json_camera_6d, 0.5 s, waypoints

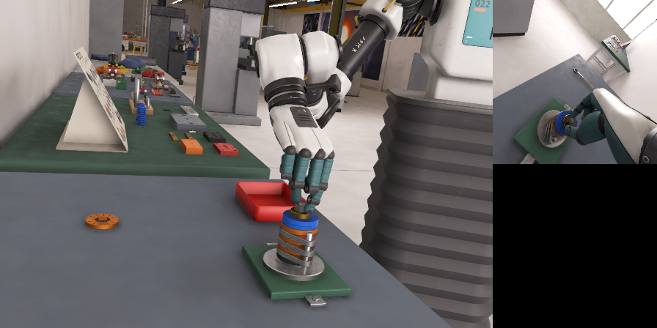R 84 52 692, -13 96 24, 45 27 -85, 10, tips 17 30 125, 15 66 127, 6 44 73, -9 40 64, -21 39 58. Base. Camera 333, 11 -96 -25
{"arm": {"position": [0.084, 0.052, 0.692], "rotation": [0.883, 0.007, 0.470, 0.450, 0.272, -0.850], "gripper": 0.010, "thumb": [0.017, 0.030, 0.125], "index": [0.015, 0.066, 0.127], "middle": [0.006, 0.044, 0.073], "ring": [-0.009, 0.040, 0.064], "little": [-0.021, 0.039, 0.058]}, "base": [0.000, 0.000, 0.000]}

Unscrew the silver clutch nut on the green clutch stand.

{"arm": {"position": [0.083, 0.055, 0.692], "rotation": [0.884, 0.001, 0.467, 0.450, 0.272, -0.851], "gripper": 0.010, "thumb": [0.015, 0.026, 0.124], "index": [0.015, 0.065, 0.124], "middle": [0.007, 0.044, 0.073], "ring": [-0.009, 0.040, 0.066], "little": [-0.021, 0.039, 0.059]}, "base": [0.000, 0.000, 0.000]}
